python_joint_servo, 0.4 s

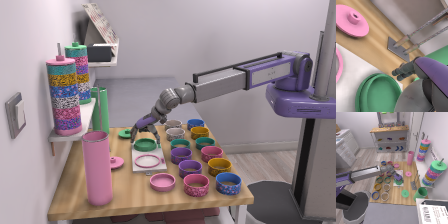R joints -38 85 256 -32 -63 45, 740 429 40, -1 -16 -99, 100 -2 -1, 93, tips 15 -10 122, 24 104 119, 6 105 123, -8 31 78, -18 32 70. Torso joints 593. Base. Camera 507 1621 611, 10 -93 -34, -99 -11 0
arm.servo_j([-0.656, 1.475, 0.256, -0.561, -1.096, 0.790])
arm.gripper.move(0.093)
arm.move_thumb(0.015, -0.010, 0.122)
arm.move_index(0.024, 0.104, 0.119)
arm.move_middle(0.006, 0.105, 0.123)
arm.move_ring(-0.008, 0.031, 0.078)
arm.move_little(-0.018, 0.032, 0.070)
torso.move(0.593)
base.move(0.000, 0.000, 0.000)

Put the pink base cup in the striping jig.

arm.servo_j([-0.716, 1.517, 0.257, -0.502, -1.072, 0.644])
